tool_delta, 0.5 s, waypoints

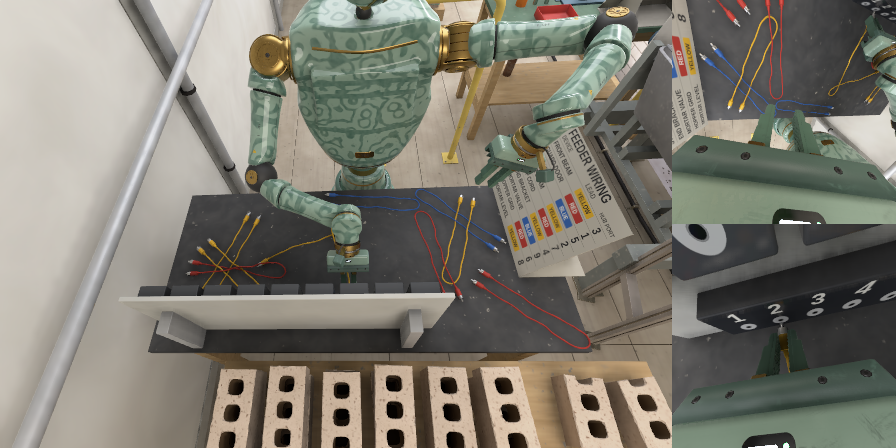R -26 886 297, -1 74 -68, -100 0 1, 12. L 321 657 495, -34 94 1, -94 -34 5, 26. Base. Camera 969, -6 86 51, 100 7 0

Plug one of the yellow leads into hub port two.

R516500513500500500488 L500500500 B500500500
